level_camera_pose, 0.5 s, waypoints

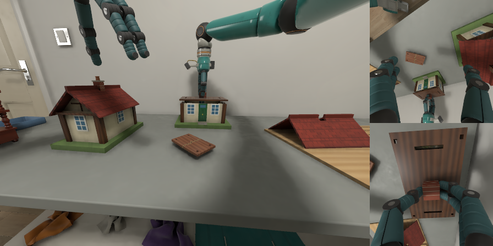R 82 44 585, 1 100 0, 9 0 100, 27, tips 0 -22 145, 12 22 146, -12 22 146. L -137 -52 263, 14 97 21, -82 0 57, 126, tips 0 75 145, 12 -74 147, -12 -74 147. Base. Head -46 18. Camera 186, 0 31 95, 100 0 0
R520511396501600500509500600027t500500500i500500500m500500500 L466487316514597521418500557126t500500500i500500500m500500500 B500500500 E500500

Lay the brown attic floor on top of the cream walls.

R520512397501600500509499600013t500513496i500490497m500491497
